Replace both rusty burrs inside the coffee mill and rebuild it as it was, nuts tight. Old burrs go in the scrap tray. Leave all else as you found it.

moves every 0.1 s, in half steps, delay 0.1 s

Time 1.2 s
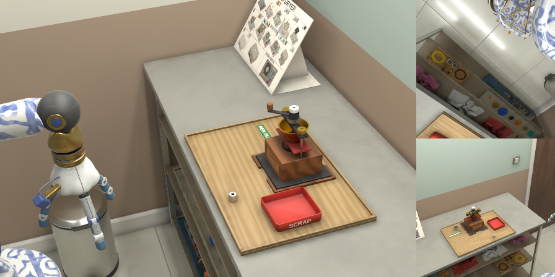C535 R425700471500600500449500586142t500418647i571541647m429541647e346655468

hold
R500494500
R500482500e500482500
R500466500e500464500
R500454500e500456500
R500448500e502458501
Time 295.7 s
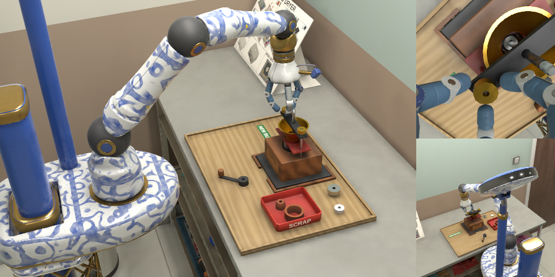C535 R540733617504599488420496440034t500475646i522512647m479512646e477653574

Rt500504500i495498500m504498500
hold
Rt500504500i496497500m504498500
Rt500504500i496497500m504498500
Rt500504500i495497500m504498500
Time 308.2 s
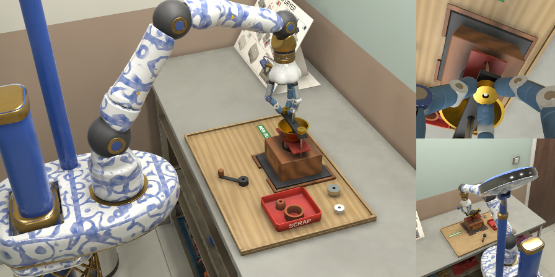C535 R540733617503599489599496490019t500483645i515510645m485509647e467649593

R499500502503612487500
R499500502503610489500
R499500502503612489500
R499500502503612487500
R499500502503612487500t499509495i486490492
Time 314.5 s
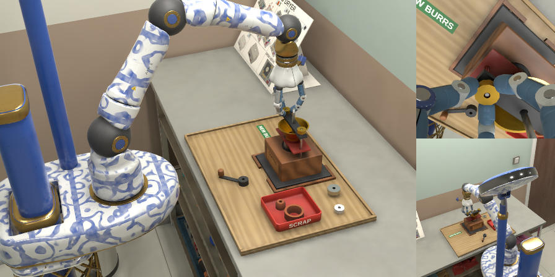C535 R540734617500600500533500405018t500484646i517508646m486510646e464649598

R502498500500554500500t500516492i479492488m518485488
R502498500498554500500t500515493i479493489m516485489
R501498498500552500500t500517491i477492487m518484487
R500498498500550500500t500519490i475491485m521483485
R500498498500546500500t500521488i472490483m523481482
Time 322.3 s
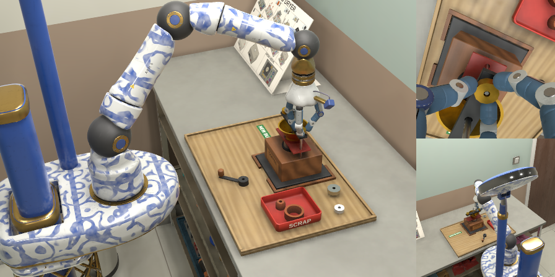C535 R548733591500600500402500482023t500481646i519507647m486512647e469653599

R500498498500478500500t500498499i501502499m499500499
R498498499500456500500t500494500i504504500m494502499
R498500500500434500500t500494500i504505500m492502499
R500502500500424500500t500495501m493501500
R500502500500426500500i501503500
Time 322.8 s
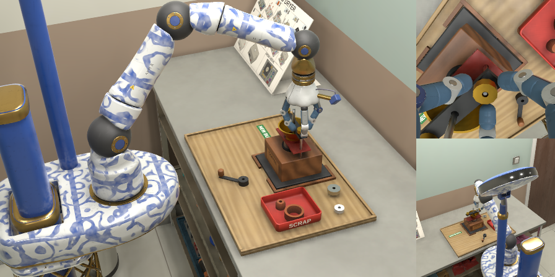C535 R548733591500600500421500439034t500475646i523511646m479514646e469652596

R498500500500444498500
R498500500500464500500
R500500500500482500500
hold
hold
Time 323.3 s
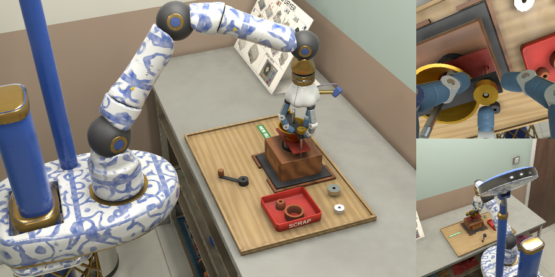C535 R548733591500600500443500418036t500474647i523513646m477513646e469651594

hold
Rt500505500i496498500m503498500
hold
Rt500505500m503498500
Rt500505500i496498500m503498500
Rt500505500i496498500m503498500
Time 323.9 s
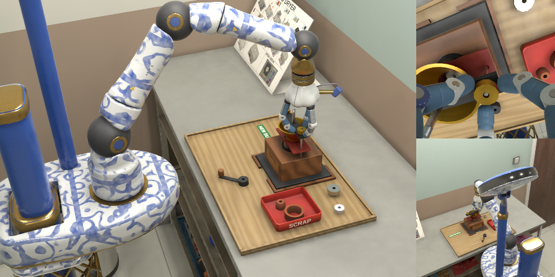C535 R548733591500600500443500418027t500480647i519511646m480511646e469651594

Rt500505500m503498500
Rt500500499i496498500m504498500
Rt500499499i501500500m504498500
R498500499
Rt500506498i494497497m504497498
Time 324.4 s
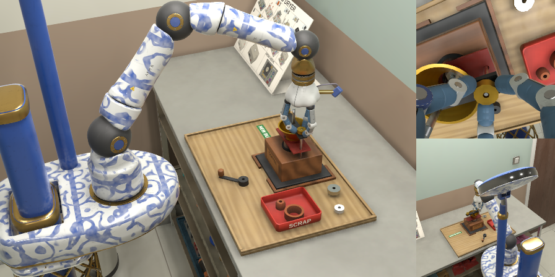C535 R548733591500600500443500418023t500480646i518510647m484509647e469651594

Rt500513495i485492492m511493493
Rt500515494i482490491m514492492
Rt500516493i481489490m516491490
Ri482489490
R500498500500504500500t500516492i481488488m517490489
R500498500500512500500t500515493i482489490m516490491e501504510
R500498498500526500500
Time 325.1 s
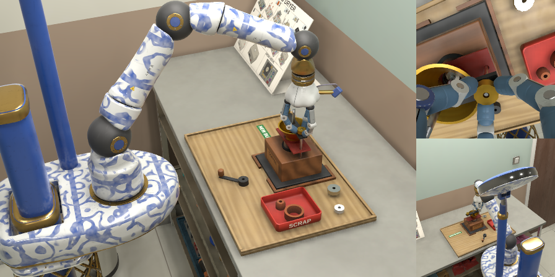C535 R548734591500600500441500419018t500483646i516509646m486509646e469651595

R500500498500542500500
R500500498500552500500t500516492i480489488m516488489
R500498498500556502500t500518491i476489486m517485488
R500498498500558502500t500520489i473490484m518483486
R500500498500558500500t500522488i471492483m518480485
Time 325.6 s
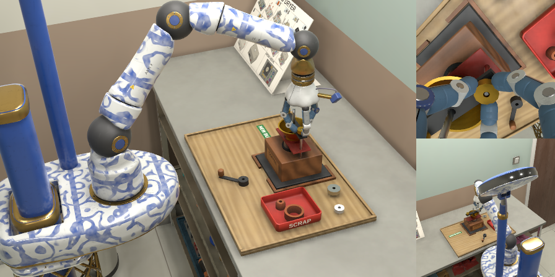C535 R548734591500600500413500451019t500483646i517503646m488512645e469653598

R498498500500548500500i472495484m518478484
R498498500500532500500i472498485m516475484
R498498499500518500500
R498498499500508500500t500520489i470501485m516474484
hold
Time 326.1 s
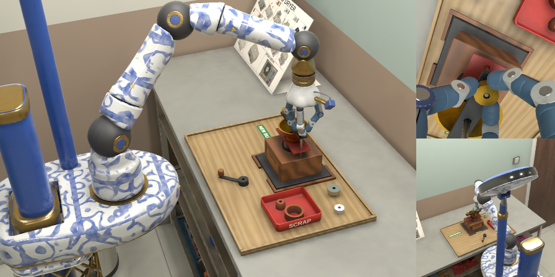C535 R548734591500600500402501482018t500484646i518500645m489513645e469654600

Ri469502484m515473483
hold
Rt500511495i485498494m510485493
R497498505t500501500i502497501m502501500
R497496505t500499500i503498501
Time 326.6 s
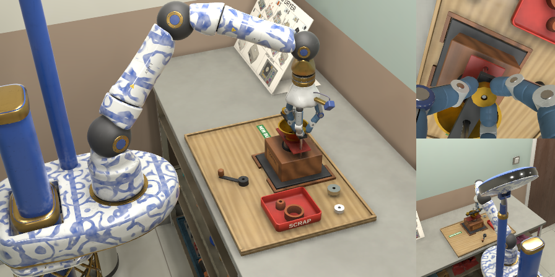C535 R548733590500600500402500482018t500483647i514505645m486512646e469654600

Rt500499499i503498499m500501499
R499494502500498500500t500499499i503499499m499500499
R499484502500494500500t500499499i503499499m498501499
R500470506498478500500t500493499i507506500m492502500
R497456511496452501500t500493500i505508501m492501501
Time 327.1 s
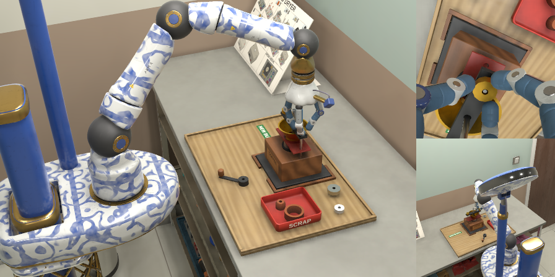C535 R548731591500600500402500478025t500479646i520503645m486514645e468653599

R491450523496428499500i503508501m493500501
R489450538494406500500i501505501m496499501
R484462552492394502500i500503500
R481478563493392504500i500502500
R480492567493390504500m499500500
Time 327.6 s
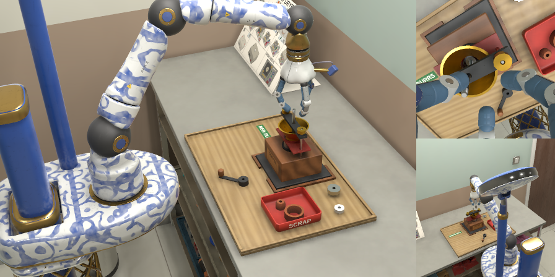C535 R545719601502600495448496414038t500473646i524513646m478514646e463648598

R480504567493390506500
R482518558492392508500
R487530545492398508500
R491530529493416506500
R496524516497442505500
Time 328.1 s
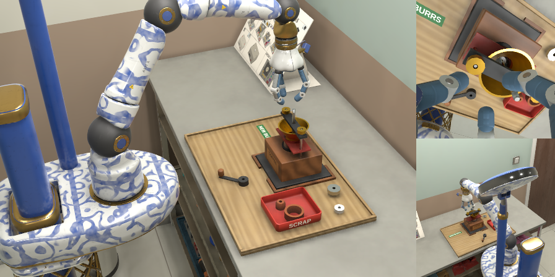C535 R540723616503599489545489411039t500472646i524513646m477514646e462649600

R498516507499466504500
hold
R500500500500498500500
hold
hold
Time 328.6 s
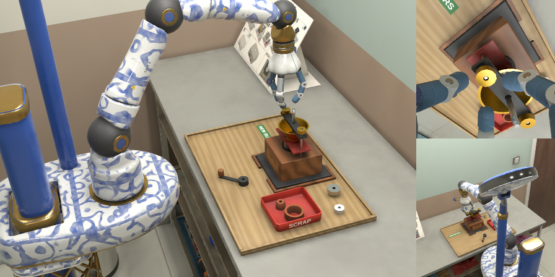C535 R540726617503599488563489423039t500472646i524513646m477514646e462649600

R500508500504492501500t500502499i498499499m502498499
R501516498509482504500t500507498i491495497m509494497
R503524495514476505500t500503499i497498499m503498499
R503530495516474506500t500508497i490495496m509494496
R501524498511482503500t500497502i504503502m495503502
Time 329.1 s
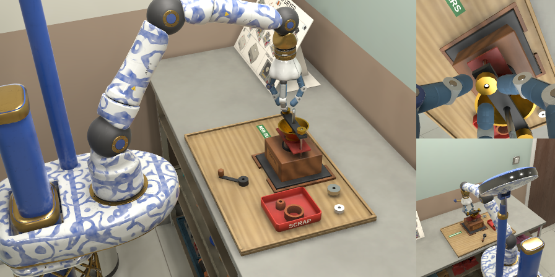C535 R540731617501600498575498434026t500478645i518510644m482510644e464649596

R500516500504492501500t500496502m495503502
R500506500i507504503
hold
hold
hold
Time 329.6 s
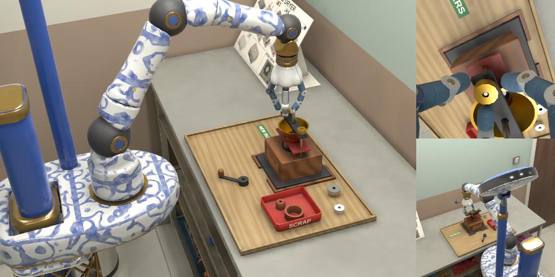C535 R540733617500600500577499437036t500474647i523513647m478513646e465649596

Rt500503500i498499500m502499500
Rt500505500i496497500m504498500
Rt500505500
Rt500505500i496497500m504498500
Rt500505500i496498500m504498500
Rt500505500i496498500m504498500
Rt500503500i495498500m504498500
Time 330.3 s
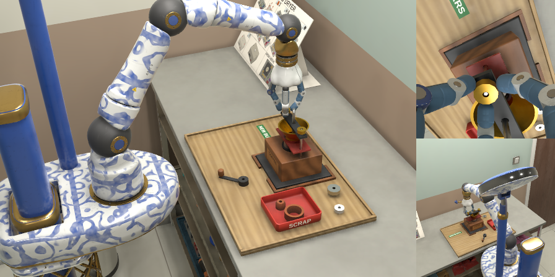C535 R540733617500600500577499437023t500481647i518510647m483510646e465649596

Rt500500499i499500500m504497500
Rt500506497i494496497m505496497
Rt500514493i484490490m515491491
Rt500521490i477486485m522488485
Rt500516493i481489489m517490490
Rm517490490
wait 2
R500498500500508500500
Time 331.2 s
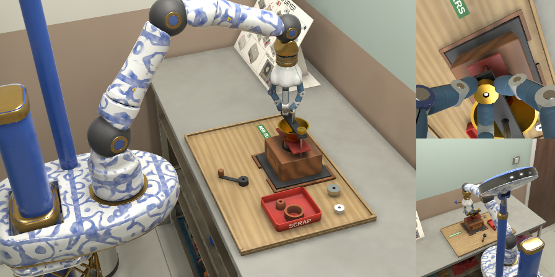C535 R540733617500600500577500437018t500483647i515509646m485509646e465649596

R500498500500518500500
R500498500500534500500
R500500500500548500500
R500500500500554500500t500516492i479491488m516487489
R502498500500558500500t500518490i476491486m518484487
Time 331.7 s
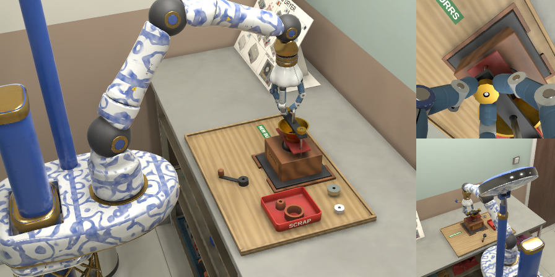C535 R540733617500600500556500417019t500483647i517506646m488512646e464649597

R502498500500560500500t500520489i472492484m519481485
R500498498500560500500t500521488m519478483
R500498498500560500500i472496484m518475483
R500498498500558500500i471499485m516473484
R500498498500556500500i469501485m516473484
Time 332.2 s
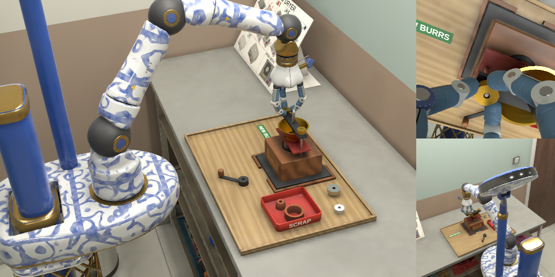C535 R541733617500600500503500400018t500484646i517500645m490515645e464650600

R498498499500552500500i470503485m515471483
R496498499500540500500
R496498499500526500500t501520489i472505487m514468483
R496498499500514500500t501521489i472506487m513467482
hold
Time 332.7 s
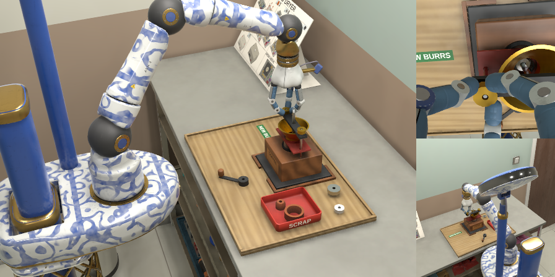C535 R541733617500600500467500406017t500484646i515500644m490515645e463651602

Rt501521489i472508487m513467482
Rt501521488i472508487
Rt501517492i478504491m512475487
R494498501t500506498i493500498m505493497
R494496501t500499500i501498500m501501500
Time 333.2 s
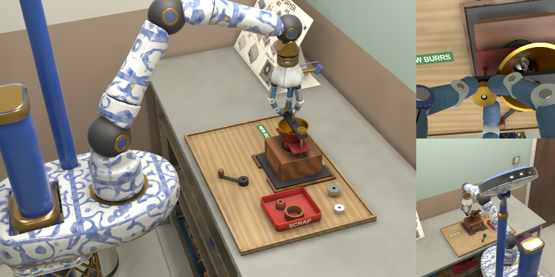C535 R541733617500600500466500406017t500483647i514503645m489514645e463651602

Rm499501500
R496496501t500499499i500500499m498500500
R498490500t500498499i500501499m497500500
R500482500t500495499i503504499m494501500
R502462493t500489500i510510500m488502501e496498501
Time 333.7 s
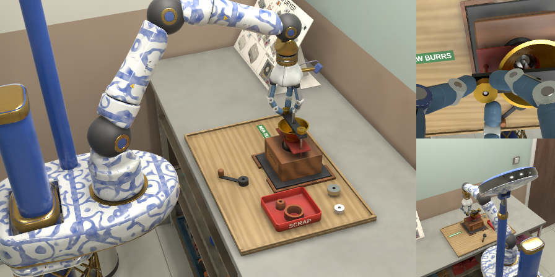C535 R541732617500600500466500406023t500480646i518503645m487516646e463650602

R508446483500502500500t500488500i511512501m486502501e499498496
R521442468500506500500m489501501e511500485
R536448445500506500500i504506501
R548468428500506500500m497499500
R553492418500506500500
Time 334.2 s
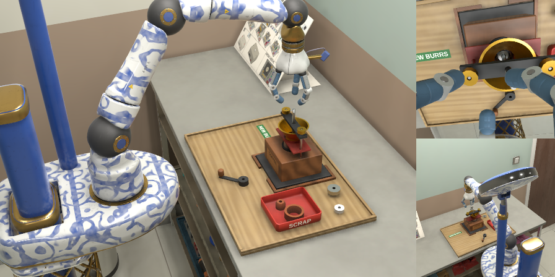C535 R546718608500600500462501407049t500467646i528515646m473517647e467651598

R554514414500506500500i500501500
R553532416500506500500
R549548424500506500500
R544560431500506500500
R538572439500504498500
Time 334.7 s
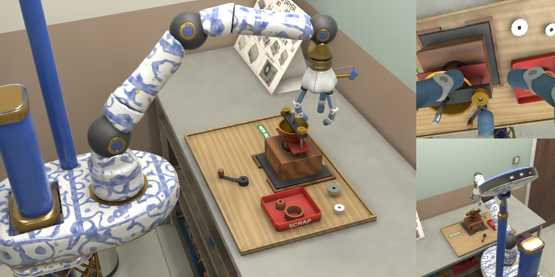C535 R561726586499600501457500410050t500467646i529516646m472516647e481660590

R532582448500504498500
R527590460500504498500
R521594468500504498500
R513594478500504498500
R507586488
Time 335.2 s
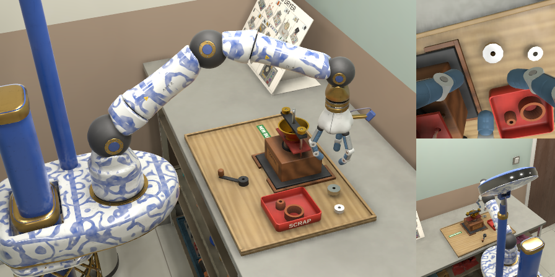C535 R568750574500600501453500411050t500467646i529516646m472516647e491671587

R504564493500502500500
R501542496
R500520500
R500506500500500498500
R500498500
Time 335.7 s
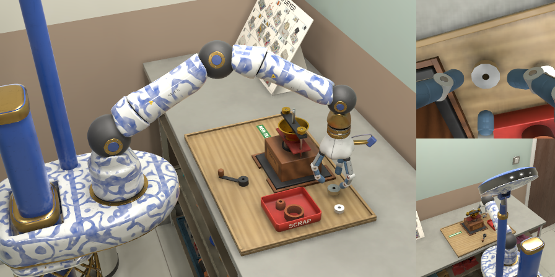C535 R569763572500600501452500412050t500467646i529516646m472516647e493675587

hold
hold
hold
R500510500
R500522500
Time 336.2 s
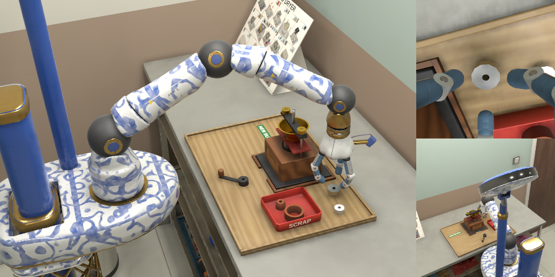C535 R569764572500600500453500412050t500467646i529516646m472516647e493675587

R500534500
R498538500
R498532500
R500518500
R500508500
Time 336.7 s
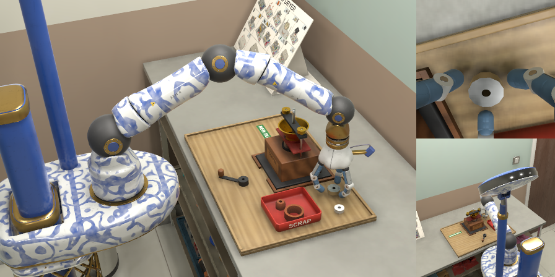C535 R569772572500600500453500412050t500467646i529516646m472516647e495679587

hold
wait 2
Rt500504500i496498500m504497500
hold
Rt500504500i496498500m504497500
Rt500504500i496498500m505498500
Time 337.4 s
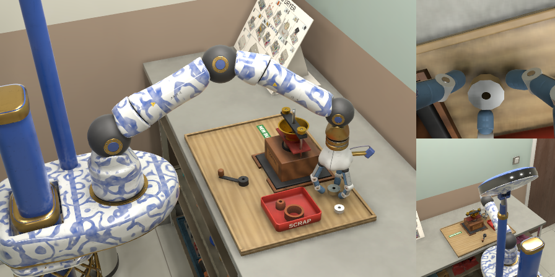C535 R569772572500600500453500412043t500471646i526515646m475514647e495679587

Rt500504500i496498500m505498500
Rt500504500i496498500m505498500
Rt500504500i496498500m505497500
Rt500504500i499499500m504497500
Rt500500501m502499499
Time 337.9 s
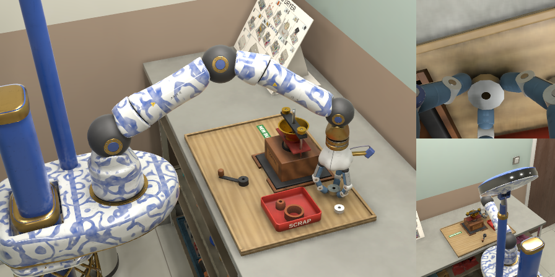C535 R569772572500600500453500412032t500476647i522513647m480512647e495679587

Rt500504498i493496497m507496496
Rt500508497i488493495m511493494
Rt500507497i489494496m510494496
R500494500i490495496m509495496
R500482500t500507497
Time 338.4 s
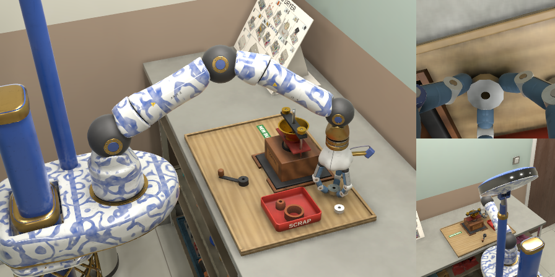C535 R569772572500600500453500412030t500476646i521512646m481511646e495679587

R498460500m510495496
R495432503500498500500
R492412508500494500500t500508497i489494495m511494495
R487398516500492500500t500509496i488493494m512494494
R479394524500492502500t500510496i487492494m514493494
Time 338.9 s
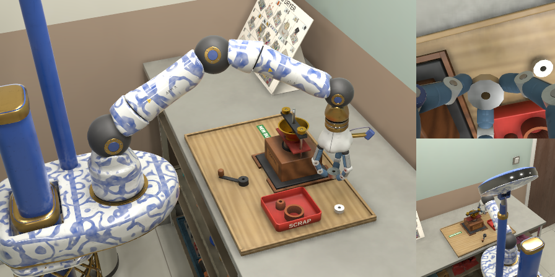C535 R567753574501600500456501410030t500477646i520512646m481511646e489669587

R471396532500492502500
R464404538498492500500m513493494
R457410548500492500500
R450418556500492502500
R444424562500490502500
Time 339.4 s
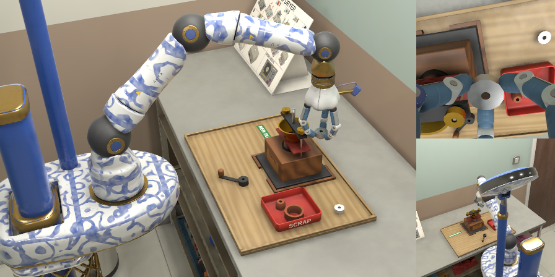C535 R557727586501600501463501407030t500477646i521512646m481511646e476655591

R441436567500488502500
R439450569500486502500
R447466561500486502500
R463480542500488502500e470486514
R479492524500492502500
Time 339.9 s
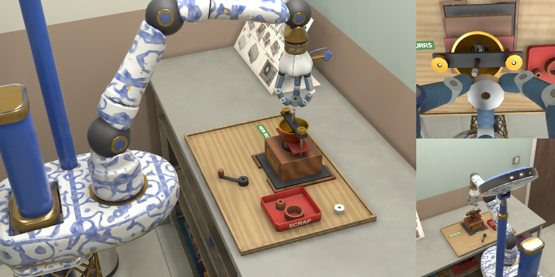C535 R543715602500600501474501403030t500477646i521512646m481511646e462647594

R492498510
hold
hold
hold
R502504501
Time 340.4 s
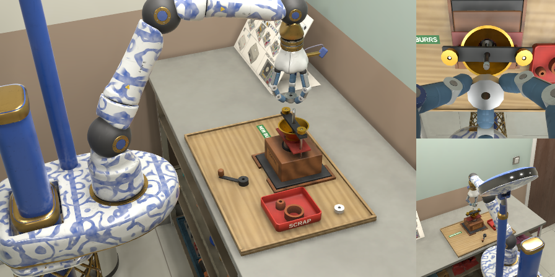C535 R542715603500600501476501403030t500477646i521512646m481511646e461646594

R506510500
R511516501
R511520501
R507516502498498499500
R502510501
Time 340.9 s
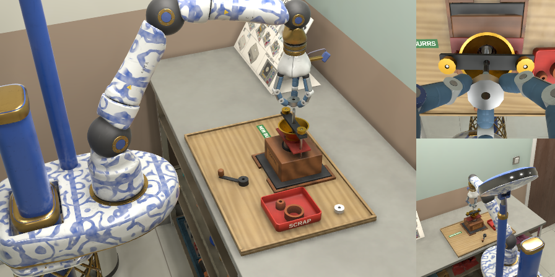C535 R544719603500600500476500403030t500477646i521512646m481511646e463648596

R500504500500500500500
hold
R502500500
hold
hold
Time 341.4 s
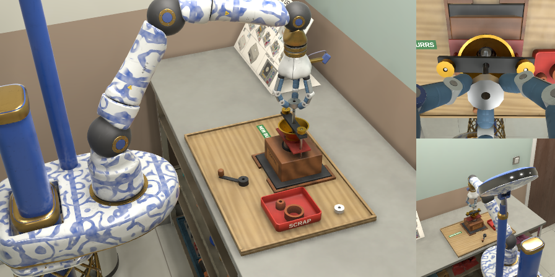C535 R544720604500600500476500403030t500477646i521512646m481511646e464648596

R498500500
R498502500
R500506500500502498500
R500508500
R500508500
R500508500
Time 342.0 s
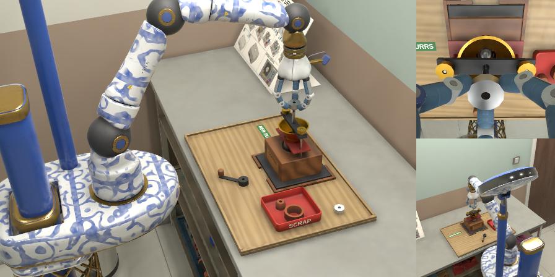C535 R544721604501600500475500403030t500477646i521512646m481511646e464648596

R500506500
R500504500
hold
hold
hold
